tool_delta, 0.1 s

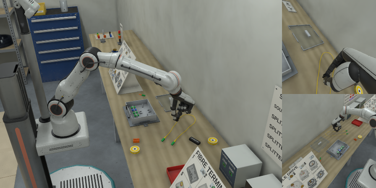R 174 873 1305, -15 99 -5, 75 15 64, 0, tips 21 52 176, 23 80 178, 9 64 89, -14 60 80, -31 59 72. Base. Camera 952, -2 48 88, 100 4 0

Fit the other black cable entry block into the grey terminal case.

R543472496500501509500t501511497i502488496m500500500r499501500l501500500 B500500500
